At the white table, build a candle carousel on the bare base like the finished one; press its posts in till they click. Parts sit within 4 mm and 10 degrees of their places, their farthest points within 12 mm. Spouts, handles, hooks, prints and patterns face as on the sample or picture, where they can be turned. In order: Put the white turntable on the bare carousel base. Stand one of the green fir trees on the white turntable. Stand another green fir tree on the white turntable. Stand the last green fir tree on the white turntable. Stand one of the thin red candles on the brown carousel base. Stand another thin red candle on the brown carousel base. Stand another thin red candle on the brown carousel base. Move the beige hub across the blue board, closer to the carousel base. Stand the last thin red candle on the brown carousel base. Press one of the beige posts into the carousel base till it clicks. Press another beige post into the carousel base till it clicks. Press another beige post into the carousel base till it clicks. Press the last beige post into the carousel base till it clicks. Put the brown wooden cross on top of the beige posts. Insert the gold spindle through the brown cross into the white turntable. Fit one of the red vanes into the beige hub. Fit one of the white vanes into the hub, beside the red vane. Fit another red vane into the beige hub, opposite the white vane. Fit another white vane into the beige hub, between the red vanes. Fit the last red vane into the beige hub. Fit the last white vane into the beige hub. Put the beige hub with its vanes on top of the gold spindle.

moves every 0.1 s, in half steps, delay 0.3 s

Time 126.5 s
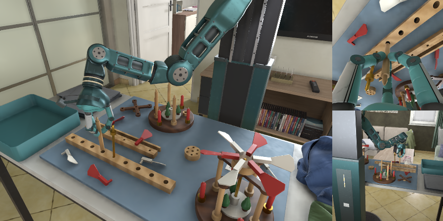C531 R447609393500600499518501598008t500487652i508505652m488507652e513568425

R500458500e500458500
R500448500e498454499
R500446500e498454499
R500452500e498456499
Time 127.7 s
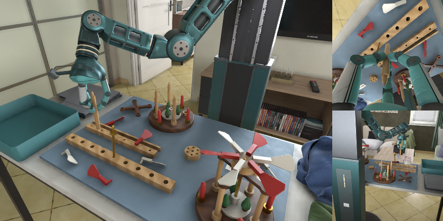C531 R447584393499600499518501598008t500487652i508505652m488507652e512544425

hold
hold
hold
hold
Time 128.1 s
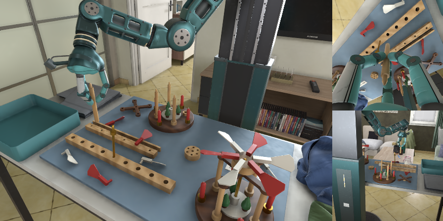C531 R447579393500600499518501598008t500487652i508505652m488507652e513537425

hold
B498500500
B488500500
B473500500
B458500500
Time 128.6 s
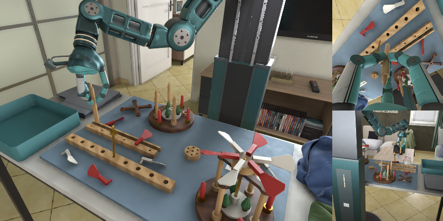C531 R447580393500600499518501598008t500487652i508505652m488507652e513537425

B447500501
B442500501
B444500501
B451500500
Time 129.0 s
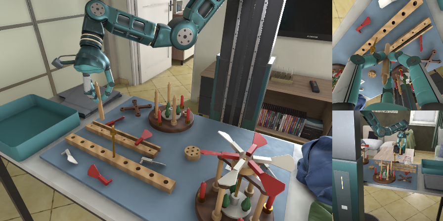C531 R452580403500600500518500598008t500487652i508505652m488507652e521537439

B462500500
Rt500516491i481489487m519487487 B477500500
hold
hold
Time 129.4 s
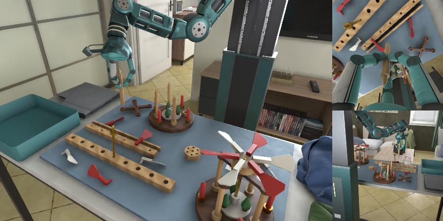C531 R465579425499600499518501598008t500487652i508505652m488507652e531538457

hold
Rm519487487
Rm519487487
Rm519487487
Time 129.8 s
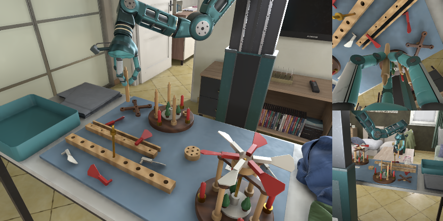C531 R466579427499600499518501598008t500487651i508505652m488507652e532537459

Rm519487487
Rm519487487
Rm519487487
Rm519487487
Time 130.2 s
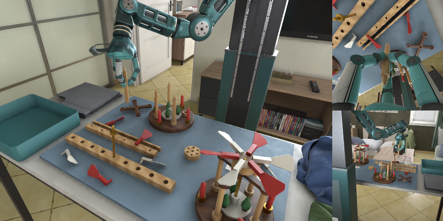C531 R466579427499600499518501598008t500487651i508505652m488507652e532537459

R502500501m519487487
R521504515499500498500m519487487
R544510532499500496500m519487487
R571518547498502494500m519487487
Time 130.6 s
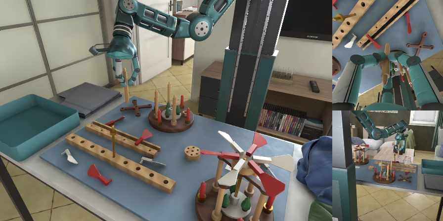C531 R466580427500600499518501598008t500487651i508505652m488507652e532538459

R593524560498504494500m519487487
R606530568494508493500m519487487
R609534572490514494500m519487487
R609536572499520498500m519487487
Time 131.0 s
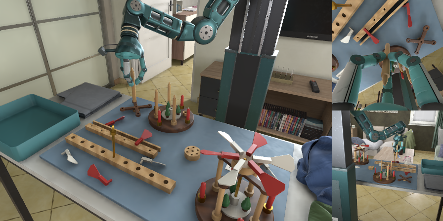C531 R477582434502600498519501598008t500487651i508505652m488507652e544545464

R606538570515524502500m519487487
R606542562530522504500m519487487
R605548552535520505500m519487487
R592556533518524503500m519487487
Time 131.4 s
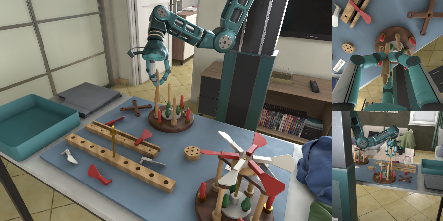C531 R500589449503600496530503595008t500487651i508505652m488507652e569554470

R574562513494530502500m519487487
R548552501482530503500m519487487
R526536497482524503500m519487487
R509518495490514503500m519487487
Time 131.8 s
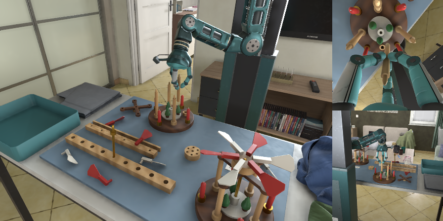C531 R520600459501599511547490588008t500487651i508505652m488507652e595554470

Rm519487487
Rm519487487
Ri481490487m519487487
R500500500498500501500m519487487
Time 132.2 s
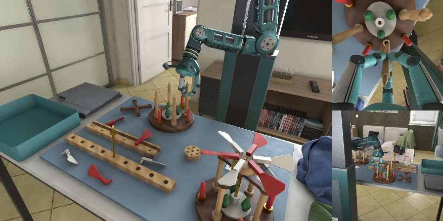C531 R525607458500600501559499581008t500487651i508505652m488507652e602553469

R499504502496500501500m519487487
R497510503494500500500m519487487
R496512501494500500500m519487487
R500510500m519487487
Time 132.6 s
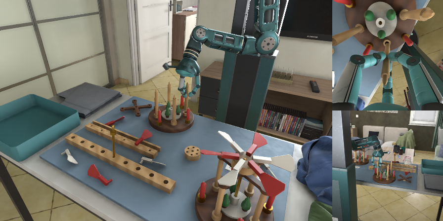C531 R525607458500600500559500581008t500487651i508505652m488507652e602553469

R502508499m519487487
R500508500m519487487
Rm519487487
R500502500m519487487
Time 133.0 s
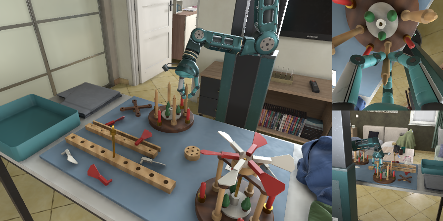C531 R525609459500600497559503581008t500487651i508505652m488507652e601553468

Rm519487487
Rm519487487
Rt499518489i479489485m521486485
R500506500t499527482i469483473m531480473
R500514500t499530479i465480468m535478468
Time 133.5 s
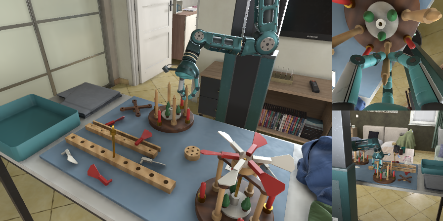C531 R525610459500600497559503581008t500487651i508505652m488507652e601553468

R500518500i465480467m535478467
R498518501m535478468
R500518500t499529479i466481468m535478468
R502522499t499529479i466481468m535478468
R504522499499500498500t500528480i465480465
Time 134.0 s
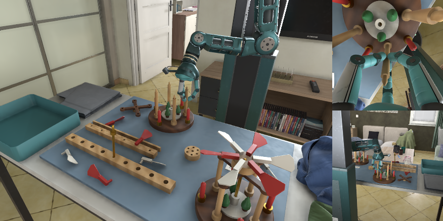C531 R525613459500600497559503581007t500488651i507504651m488507651e601553468

hold
hold
R500510500t500518490i477487483m524486484
R502500499t500503499i495497498m505497498
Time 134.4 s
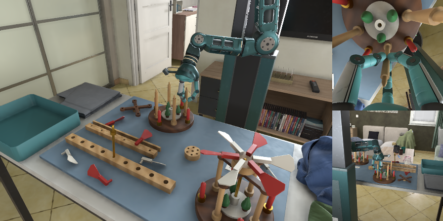C531 R525613459499600496559504580006t500488650i507504651m488507651e601553468

Rt500499500i501500500m500500501
R500502500t500499500m499500500
R500502500t500499499i501500499m499501499
R500496500t500498499i501501499m499501499
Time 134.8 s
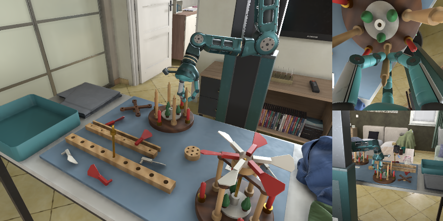C531 R525613459500600496559503581009t500486651i508505652m488507652e601553468

R500476500t500492500i510506500m494504499
R500450500t500484501i518511500m487507500
R500428500t500487502i515509501m489506501
R498416501t500493501i509505501
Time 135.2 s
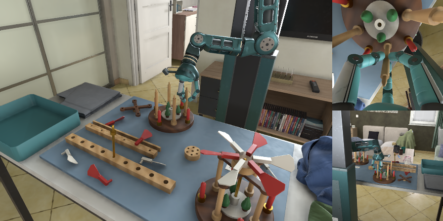C531 R525612459500600496559503581013t500484650i510506651m485508651e601553468

R490426503
R475442509502500501500
R443464518505504503500
R409482525505510505500
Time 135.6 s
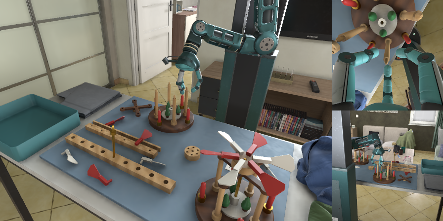C531 R525597459500600496559503581043t500470652i526515652m475515652e599553468

R388510529501516504500
R379532529499520502500
R382554524496524499500
R391570517493524498500
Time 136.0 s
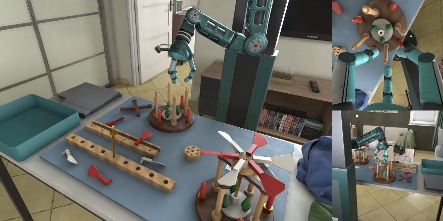C531 R511590463497600499563503578043t500470652i526515652m474515652e583555470

R400580515493524498500
R409584515495524497500
R424588517499524498500
R441588520506522498500
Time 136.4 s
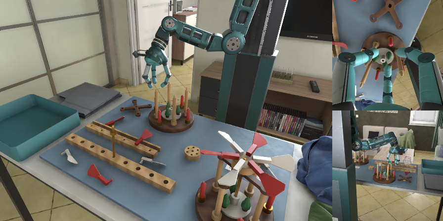C531 R487603467499600495575504566043t500470652i526515652m474515652e563553473

R464572518509518502500
R481550514509512502500
R495528505505506503500
hold
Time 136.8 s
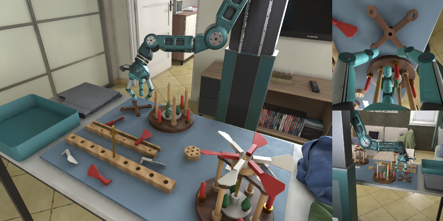C531 R471620471501600496585501553043t500470652i526515652m474515652e549548474

hold
hold
R498520501
R498536501
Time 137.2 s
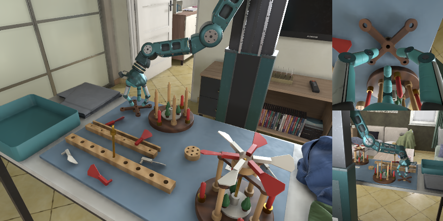C531 R470625472500600499587501549043t500470652i526515652m474515652e548547474

R499534502
R501524502502500501500
hold
R500504500
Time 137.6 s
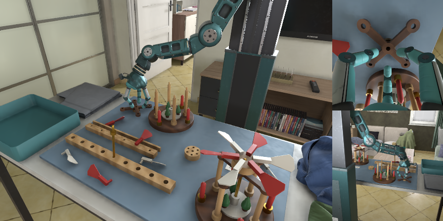C531 R470630472500600499587501549043t500470652i526515652m474515652e545546475

R500500500
hold
Rt500502500i499499500m502499500
Rt500504500i497498500m503498500
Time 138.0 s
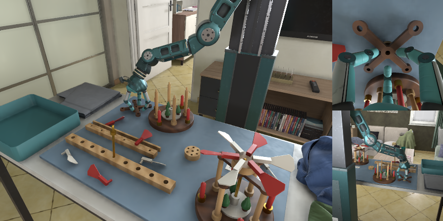C531 R470632473499600500587500549043t500470652i526515652m474515652e545546474

hold
Rt500504500i497498500m503498500
Rt500504500i497498500m503498500
Rt500504500i497498500m503498500
Rt500499500i501500500m503498500
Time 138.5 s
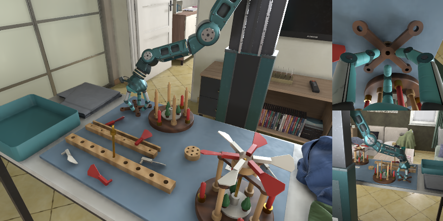C531 R470632473499600500587501549037t500474652i523513652m477513652e545546474

Rm503498500
Rm503498500
Rm504498500
hold
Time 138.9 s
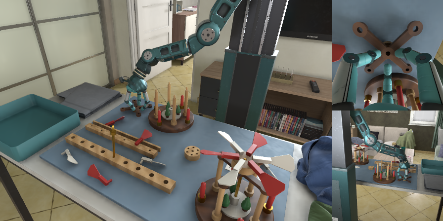C531 R470632473499600500587501549033t500475652i523513652m480511652e545546474

Rm504498500
Rm504498500
Rm504498500
Rm504498500
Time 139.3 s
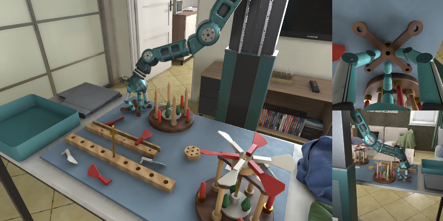C531 R470632473499600500587501549031t500474652i523514652m484509652e545546474

Rm504498500
Rm504498500
Rm504498500
Rm504498500
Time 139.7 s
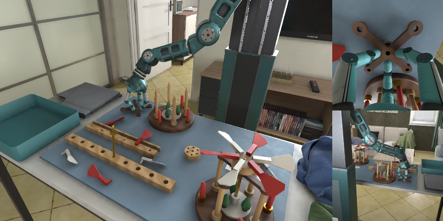C531 R470632473499600500587501549028t500474652i523514652m488507652e545546474

Rm504498500
Rm504497500
Rt500506498i492496497m507496495
Rt500513495i484491493m514492489
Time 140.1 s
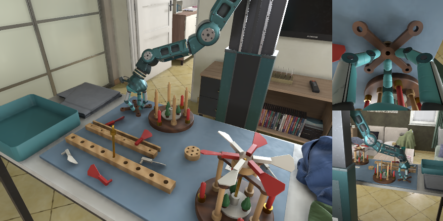C531 R470632473499600500587501549025t500474652i523514652m492505653e545546474

Rt500518492i479488489m519489484
Rt500514494i483490492m516491489
Rt500511496i487493495m512493492
hold
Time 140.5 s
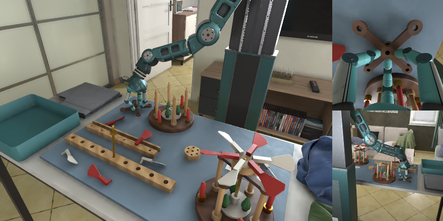C531 R470632473499600500587501549020t500476652i521512651m495503651e545546474

hold
R500482500i487492494
R501462498499498498500
R512436491498494494500
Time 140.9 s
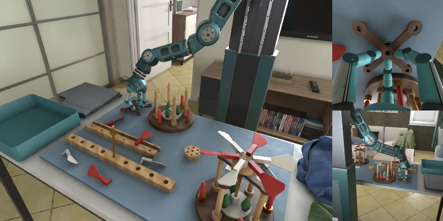C531 R470632473499600500587501549020t500476652i521512652m495503651e545546474

R528414480497490490500
R540398472495492491500t500512495i486492493m513492491
R547392466492496492500t500514494i484490492m515491490
R556394462491502496500t500515493i482489490m516490488
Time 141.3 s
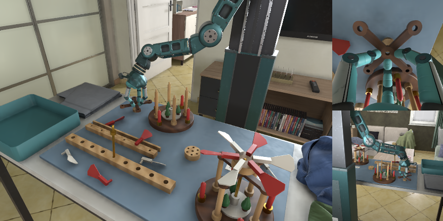C531 R471622471502600500585499552020t500476652i521512652m495503651e550548474

R566400459492506500500t500516493i481489490m517489487
R580422459497510505500m517489487
R595446461504514507500m517489487
R606476463508516506500
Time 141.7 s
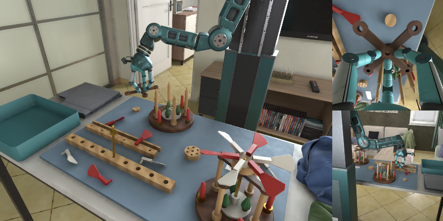C531 R482600464505600495585499553020t500476651i521512651m495503651e561552472

R606498465510516506500
R584512473506510500500
R555518483503506497500
R525514491t500513494i484491492m514491490
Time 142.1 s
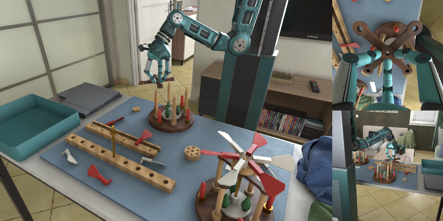C531 R502590456499600498590502544019t500476652i521512651m495503651e584555470

Rt500511496i488493495m511493493
R498502499499500498500m511492493
Rm511492493
R502500499i487492494m511492492
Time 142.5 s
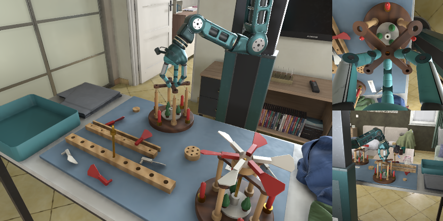C531 R512593453499600500591501541020t500476651i521512651m495503651e591554472

R502504499503500503500m511492492
R500510500504502507500t500511495m511492492
R500512500m511492493
R500508500501500504500m511492493
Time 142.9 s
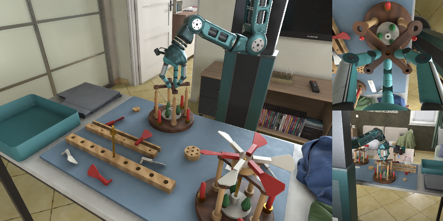C531 R512593453500600500591500541020t500476652i521512651m494503652e591554472

R500508500m511492493
R500508500m511492492
Rm511492492
Rm511492492
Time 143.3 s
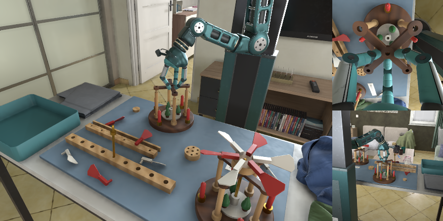C531 R512595453496600502592503540020t500476652i521512651m494503652e593554472

Rm510492493
Rm510492493
R500502500t500514494i484491492m513490490
R500508500499500498500t500521489i475486485m522485482
R500514500t500522489i473485484m523485481
R500518500t500522489m523485481
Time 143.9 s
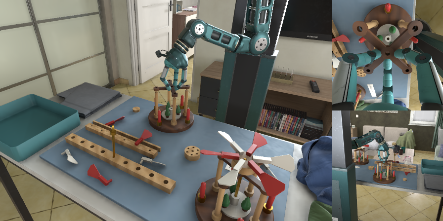C531 R512596453496600502592503540020t500476652i521512651m495503651e594554472

R500520500i474485484m523485480
R502518499m523484480
R502524499t500525487i471483481m526483476
Rt500528484i467482477m529481472
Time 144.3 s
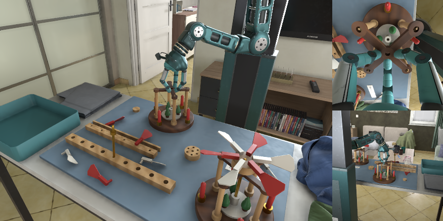C531 R512599453496600502592503540018t500477651i520512651m495503651e594554472

Rt500530483i465480474m534480466
R502520499
hold
hold
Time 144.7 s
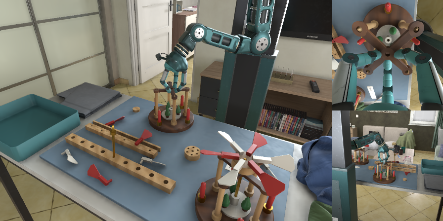C531 R512600453495600502592504540018t500477651i520511650m495503650e594554472

R502524499
R502528499
R502528499
hold
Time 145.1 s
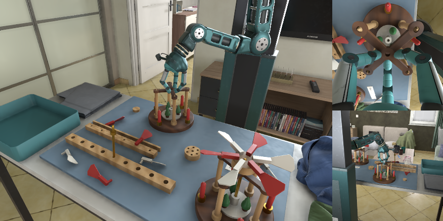C531 R512600453495600502592504540018t500478651i520511650m495503650e594554472

hold
R502514499t500516493i480489490m519489486
R502502499t500499500i499500500m501500500
R502502499i501500500m499500500
Rt500499500
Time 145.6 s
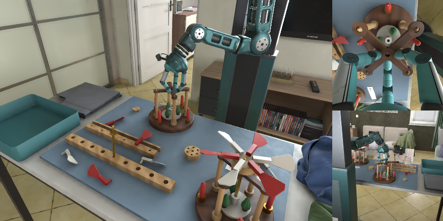C531 R512600453495600502592504540018t500477651i520511650m495503650e594554473

Rt500499500i501500500m499500500
Rt500498500i501501500m499501500
Rt500491500i508505500m488507500
R499496498t500488500i510506501m479512500
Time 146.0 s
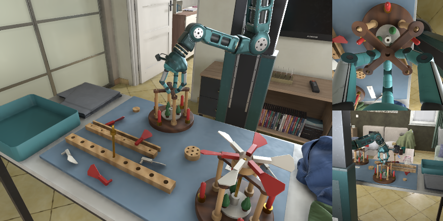C531 R512600453496600502592502540023t500474651i522513651m493504651e594554472

R498478499t500491501i508504501m480511501
R496460495497500503500t500498501i502501501m488507501
R489458484487500514500t500503501i498499501
R481464468480498524500t500505500i497498501m499501501
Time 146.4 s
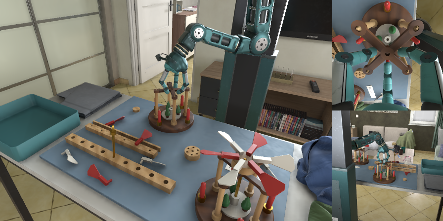C531 R512598453496600502592502540050t500463652i531518651m477514651e594554472

R460476447487488527500
R440486425497478526500
R423498409506472515500
R413508403513472503500
